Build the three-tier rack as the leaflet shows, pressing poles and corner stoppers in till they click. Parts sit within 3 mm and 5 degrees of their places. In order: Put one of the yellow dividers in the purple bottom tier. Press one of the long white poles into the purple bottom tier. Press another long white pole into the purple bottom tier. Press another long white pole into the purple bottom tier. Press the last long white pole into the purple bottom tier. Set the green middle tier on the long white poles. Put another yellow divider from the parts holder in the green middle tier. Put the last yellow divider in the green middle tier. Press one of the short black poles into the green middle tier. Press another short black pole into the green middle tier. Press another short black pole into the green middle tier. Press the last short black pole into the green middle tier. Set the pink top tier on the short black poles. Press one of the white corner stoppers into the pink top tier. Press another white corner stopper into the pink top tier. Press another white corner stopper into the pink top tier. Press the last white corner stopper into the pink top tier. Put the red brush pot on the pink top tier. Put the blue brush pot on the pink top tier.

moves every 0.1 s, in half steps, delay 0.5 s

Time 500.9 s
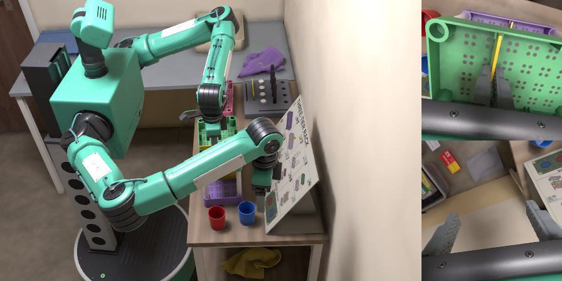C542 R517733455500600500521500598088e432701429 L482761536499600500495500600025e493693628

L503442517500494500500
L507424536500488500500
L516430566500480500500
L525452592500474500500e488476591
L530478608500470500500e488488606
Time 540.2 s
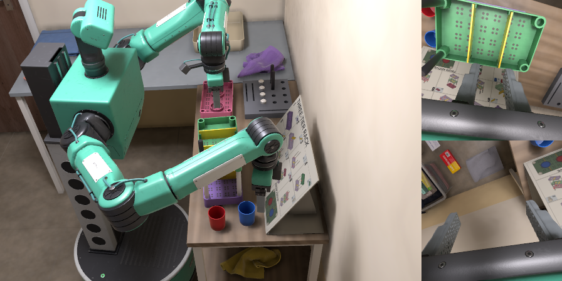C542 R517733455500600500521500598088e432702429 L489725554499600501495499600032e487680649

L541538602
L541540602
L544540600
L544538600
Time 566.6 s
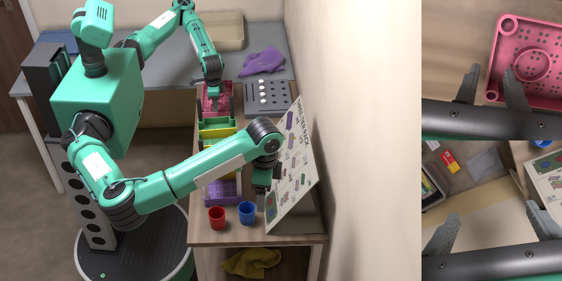C542 R517732456500600500521500598088e432702429 L481798637500600500505500600032e449727723

L498498498
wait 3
L498512500
L498526500
L498542500502502502500
L498550500
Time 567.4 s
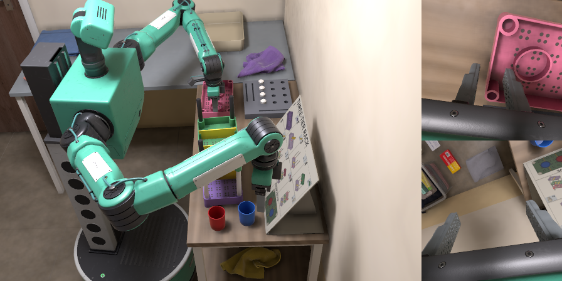C542 R517732456500600500521500598088e432702429 L481798637500600500505500600032e449726723

L498542500500500500500e514508491
L498526500
L500510502
hold
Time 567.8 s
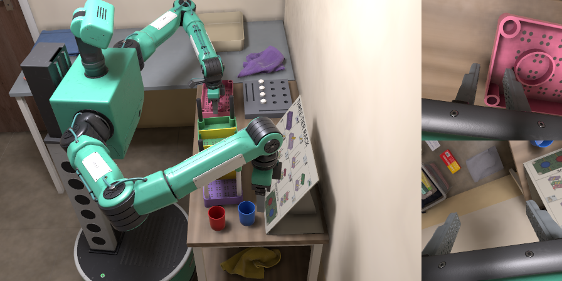C542 R517732456500600500521500598088e432702429 L481803637500600500505500600032e450728722

hold
L498498500500500500468
hold
hold
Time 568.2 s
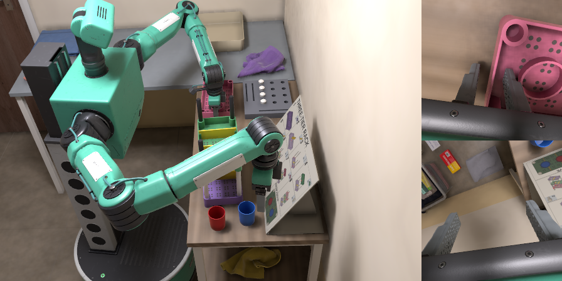C542 R517732456500600500521500598088e432701429 L481810637499600500505500600032e452729722

hold
hold
hold
L498482500
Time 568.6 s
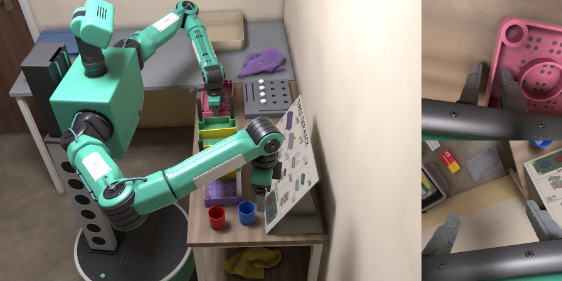C542 R517732456500600500521500598088e432701429 L481810637499600500505500600004e452729722

L498460498
L499428496
L500404492
L499390485
L498388479e517456487
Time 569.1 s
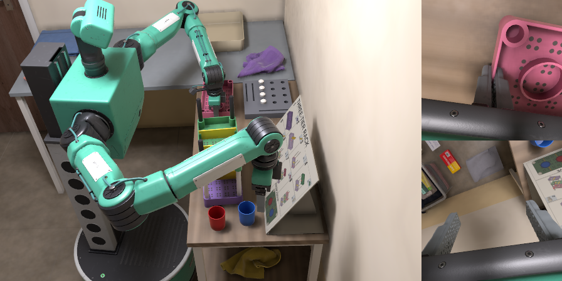C542 R517732456500600500521500598088e432701429 L481809637499600500505500600002e452729722

L500388469
L499392461500500500500
L501396451
L501398445500498500500
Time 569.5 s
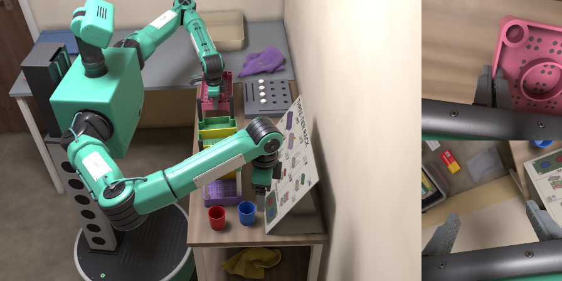C542 R517732456500600500521500598088e432701429 L481791635499600500505500600002e450724722

L500404437e555442446
L502408429e557436436
L503414423
L502420419502498500500
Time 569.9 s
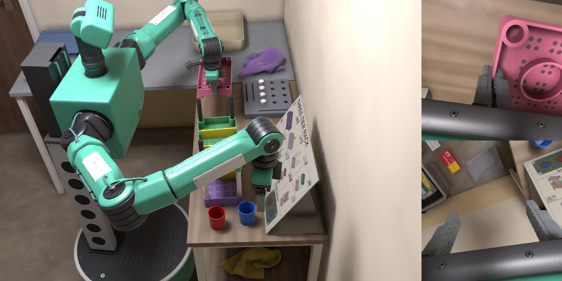C542 R517732456500600500521500598088e432702429 L481769627500600500505500600002e457715717

L503428413
L504432409500498500500
L502438405e541444406
L503442403500498498500
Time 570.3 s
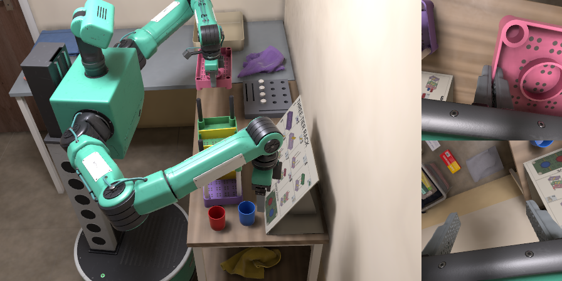C542 R517732456500600500521500598088e432701429 L482750613499600500504500600002e468702705

L503448401500498498500
L503452399500498500500
L504456397500498500500
L504460395500498500500e517466393
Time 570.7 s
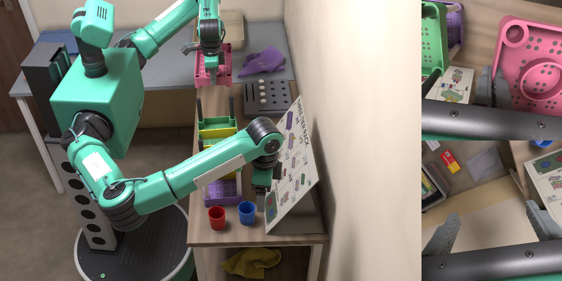C542 R517733455500600500521500598088e432701429 L483736594499600500502500600002e478691686

L502462394498496500500e511468392
L502466394e505474391
L505470393500498498500e501480388
L505474393500498498500e498486385
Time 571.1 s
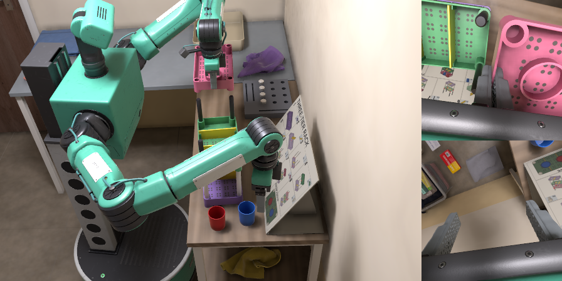C542 R517733455500600500521500598088e432701429 L484726572499600501500499600002e484682665

L505478391e494490385
L505486393500498498500e490498386
L506500397500496498500e487506391
L504516405e487514400
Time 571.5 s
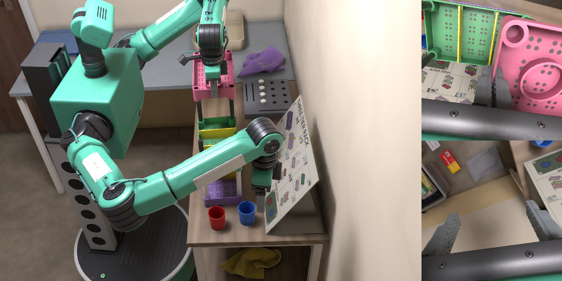C542 R517733455500600500521500598088e432702429 L485720550499600501498499600002e485676642

L503532433e495522430
L501542464e502524460
L502538488e507522483
L500528500e508516491
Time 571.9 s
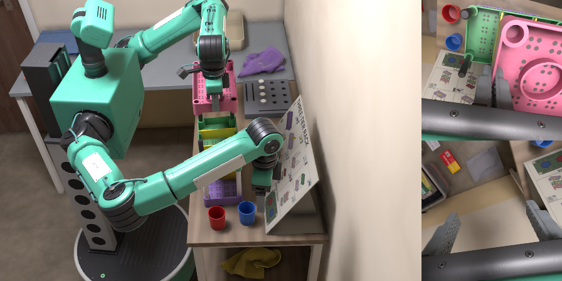C542 R517733455500600500521500598088e432701429 L486717527499600501496499600002e483674619

L499514504e505510495
Le501506496
hold
hold
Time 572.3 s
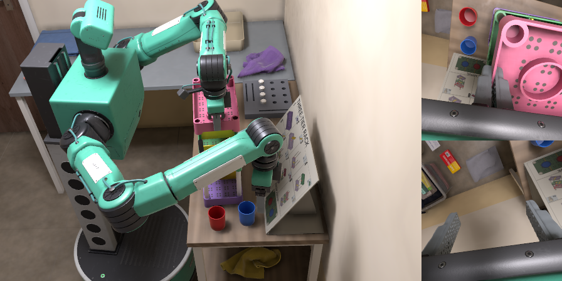C542 R517733455500600500521500598088e432701429 L487725516500600501496499600002e483678609

hold
hold
hold
L497498506
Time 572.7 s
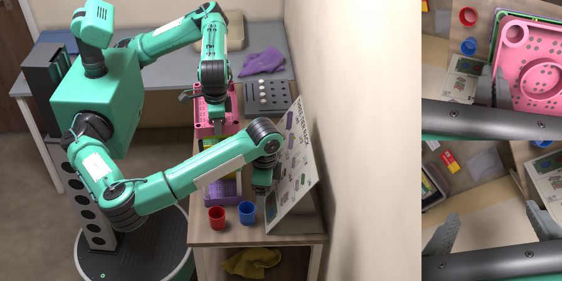C542 R517733455500600500521500598088e432701429 L487727516500600501496499600002e483679609

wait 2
L499496504502500500500
hold
L498504502
L498516502
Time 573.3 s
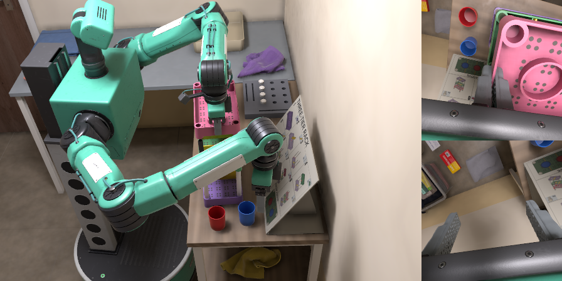C542 R517733455500600500521500598088e432701429 L487727516500600501496499600002e483679610

L500526502
L502530502500498500500
L499530504
L497526504
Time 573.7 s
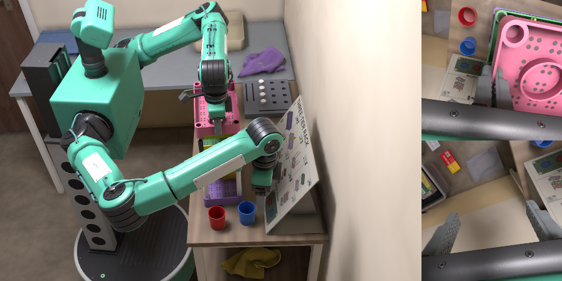C542 R517733455500600500521500598088e432701429 L487727516499600501496499600002e483679609

L497518504
hold
hold
hold
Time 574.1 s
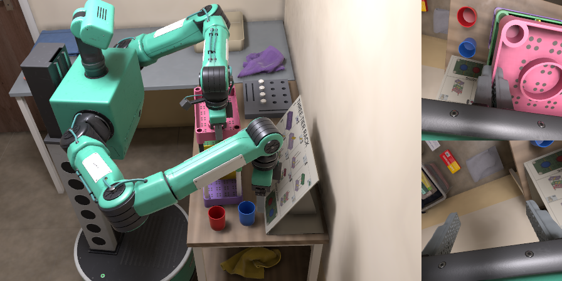C542 R517733455500600500521500598088e432701429 L488734516499600501495499600002e485682610

L498502502500500500529
hold
L497500504
hold
L497494504
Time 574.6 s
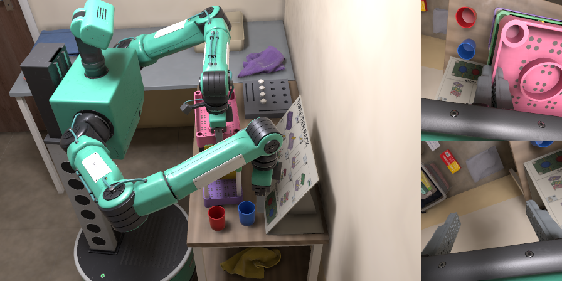C542 R517732455500600500521500598088e432701429 L487736516499600501495499600002e486683610

L498480502
L499462504e491484496
L504440511e487474504
L510426524e489472512
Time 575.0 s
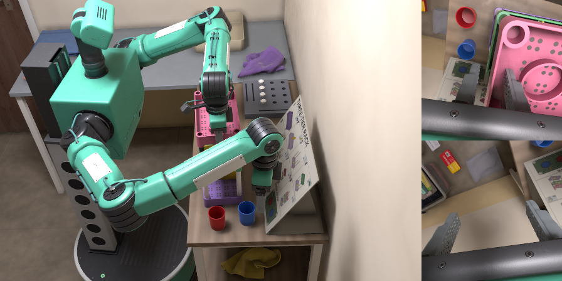C542 R517733455500600500521500598088e432701429 L487736516499600501495499600031e486684610

L525432548e497480534
L539454571500500500510e508490554
L550480587e516502572
L553500596e521510581
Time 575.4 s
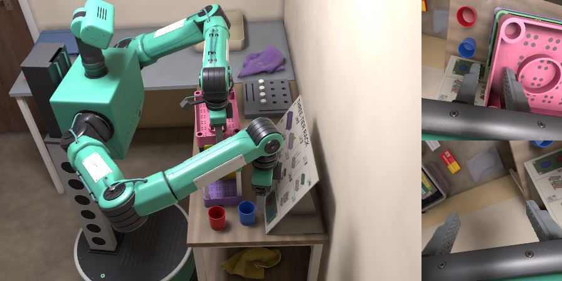C542 R517733455500600500521500598088e432701429 L488730517499600501495499600031e484680610

L552516600e520520585
L548524599e518524587
L546530599e514528586
L544534598e510530584
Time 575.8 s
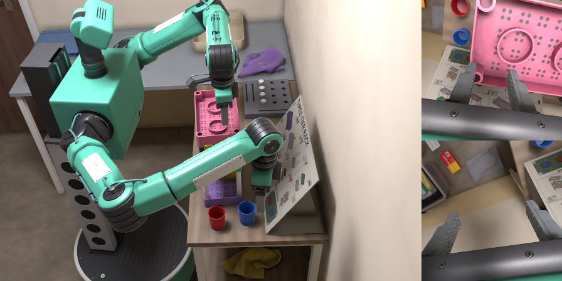C542 R517732455500600500521500598088e432701429 L497720532499600501495499600041e485677621

L542538598e506532583
L540542597e504536582
L536544599e500536582
L534544598e494536580
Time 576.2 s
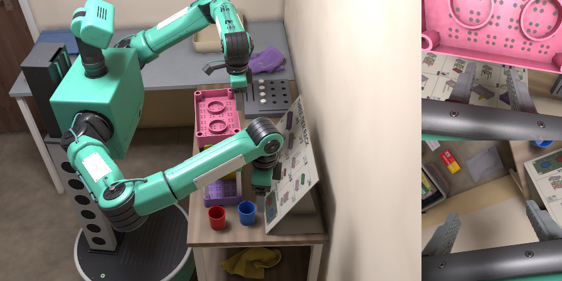C542 R517732455500600500521500598088e432701429 L506725549499600500495500600041e488681641

L532546598e491536578
L530548598e487538577
L528548597e483536574
L527550599e480536571
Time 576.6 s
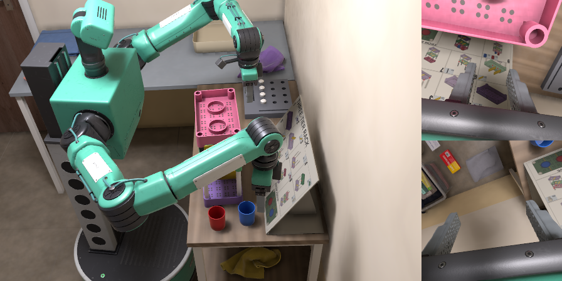C542 R517732455500600500521500598088e432701429 L515733569499600501495499600041e489688659

L526550599
L522552598
L520552598
L517552599
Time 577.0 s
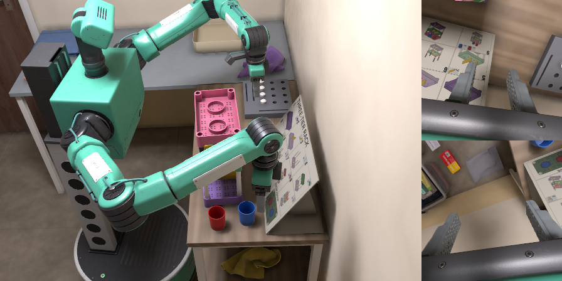C542 R517733455500600500521500598088e431702429 L522744589499600500495499600041e486695675

L516552597e466532559
L514554596e465530554
L513554598e463530552
L513556598e462534550
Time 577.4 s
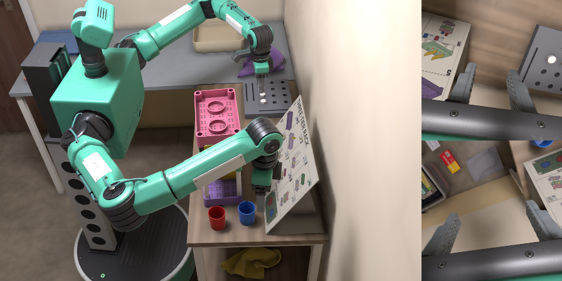C542 R517732455500600500521500598088e432702429 L527755610499600500495500600041e480703690

L512558596e463530544
L507562591
L505572580
L503584566
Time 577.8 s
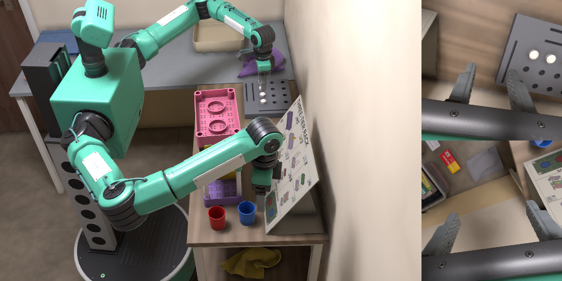C542 R517732455500600500521500598088e432701429 L530766630499600500495500600041e472710703

L501586545
L499578526
L498556510
L500534502e505506497
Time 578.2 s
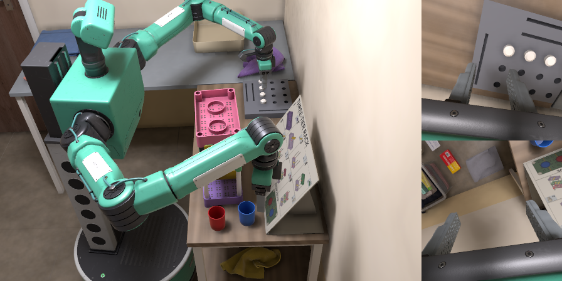C542 R517732456500600500521500598088e432702429 L533782650499600500495500600041e464717712

L498514500
hold
hold
hold
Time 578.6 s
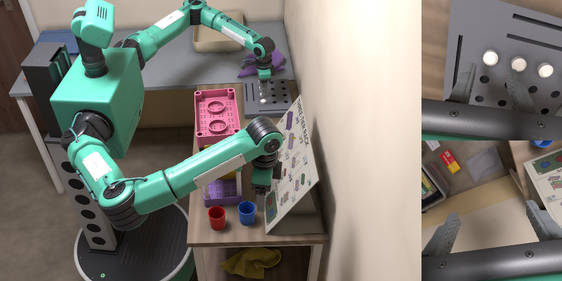C542 R517732456500600500521500598088e432702429 L533796655499600500495500600041e463723714

hold
hold
L498498498
L499498496
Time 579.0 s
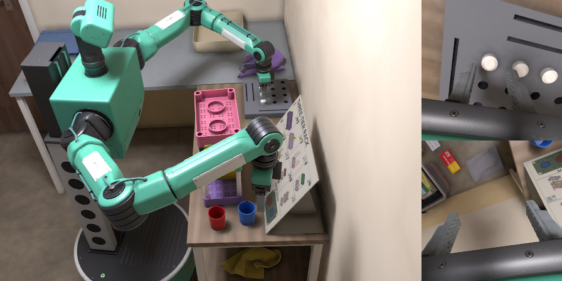C542 R517732456500600500521500598088e432701429 L533798655499600500495500600041e463723714

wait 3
L498508500
L500518500
L500532500
L500538500
L498532500
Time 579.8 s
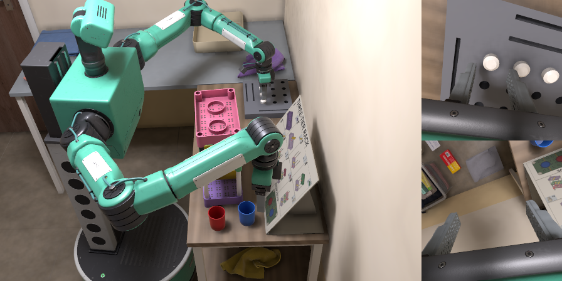C542 R517732456500600500521500598088e432701429 L533798654499600500495500600041e463723713

L498520502
hold
L498502500
hold
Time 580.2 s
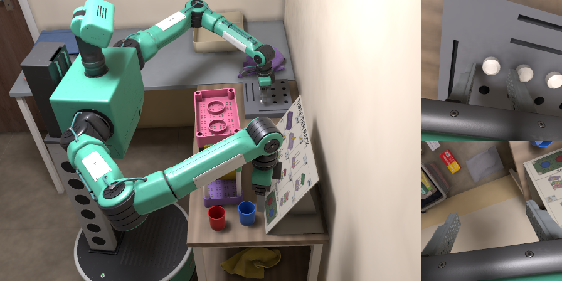C542 R517732456500600500521500598088e432701429 L533804654499600500495499600041e464725713

L498498500500500500460
L498498502500500500460
L498498502500500500460
L498498500500500500476
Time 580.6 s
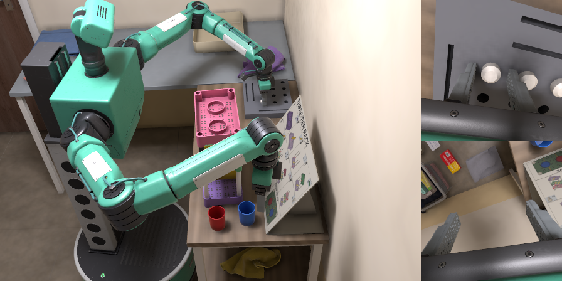C542 R517732456500600500521500598088e432701429 L533807655499600500495500600041e464726712

hold
hold
hold
hold
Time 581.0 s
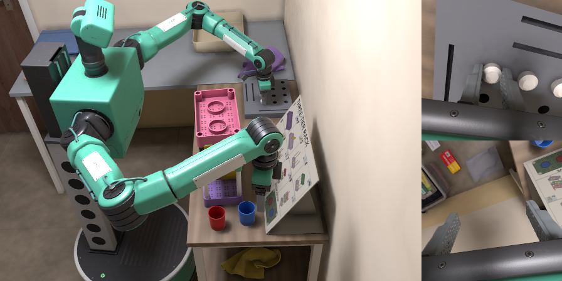C542 R517732456500600500521500598088e432701429 L533807654499600500495500600023e465726712

L498480502
L498460500
L496428497e495476503
L494406491e498466500
L491394474e503462494
L486398455e516466483
L484410434e525468474
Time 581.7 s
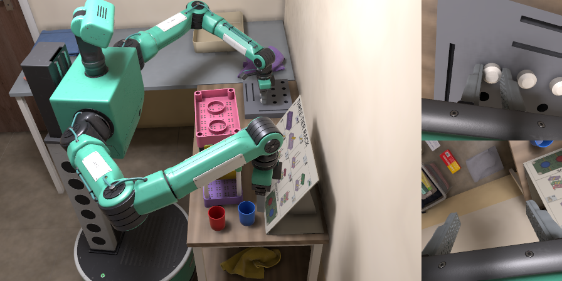C542 R517732456500600500521500598088e432701429 L533803655499600500495500600023e464725713

L479424419e533468466
L477432410
L477436408
L476440406
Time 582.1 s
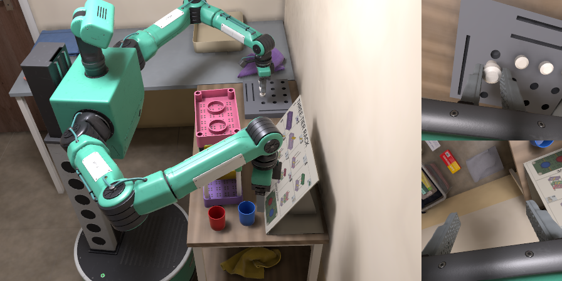C542 R517732456500600500521500598088e432702429 L532781648499600500495500600023e464718713

L476440404e541464445
L474440403e540462441
L474438405e539464436
L476440406e535462436
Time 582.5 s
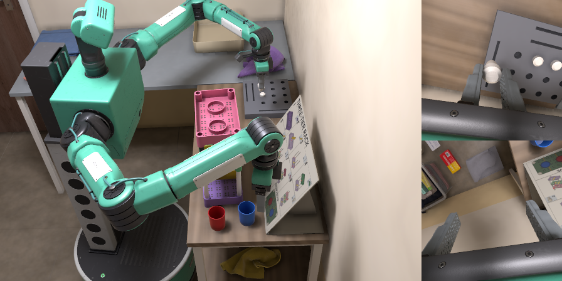C542 R517732455500600500521500598088e432701429 L527767629499600501495499600023e470712705

L476440406
L476440406
L476440406
L476442406
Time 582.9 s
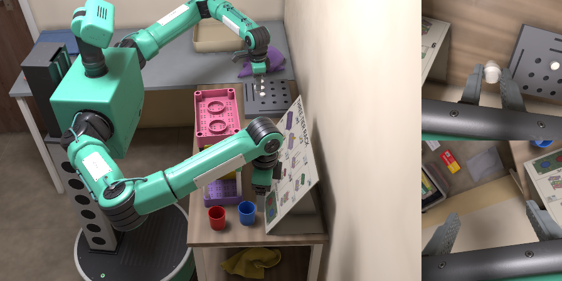C542 R517733455500600500521500598088e432702429 L523757612499600501495499600023e478704694

L474442405e520460416
L474442405e515458413
L474442403e514464409
L474446403e510468408
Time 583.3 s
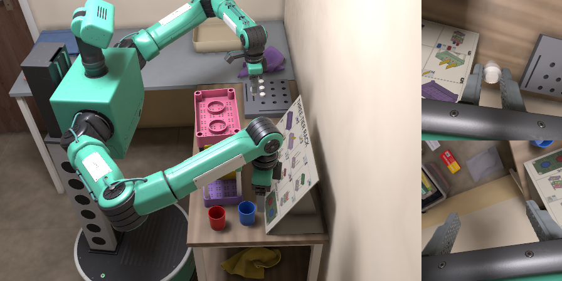C542 R517732455500600500521500598088e432701429 L519745592499600501495499600023e485696679

L476448406e506468407
L476448404e500470404
L474448403e497474402
L473454401e491478398
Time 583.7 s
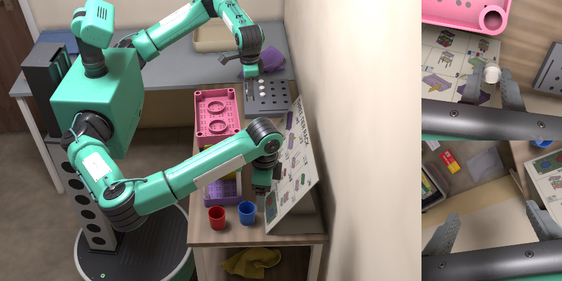C542 R517733455500600500521500598088e432702429 L514733572499600501495499600023e488687661

L473456401e486480395
L473464399e482484395
L474472401e480492394
L476494414e483502409
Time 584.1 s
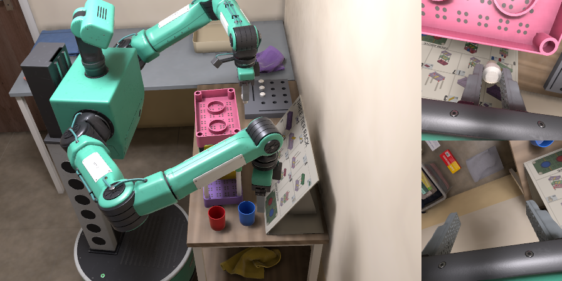C542 R517733455500600500521500598088e432701429 L509722551499600501495499600023e488681641

L480516433e489512431
L489528461
L494526487
L498516502
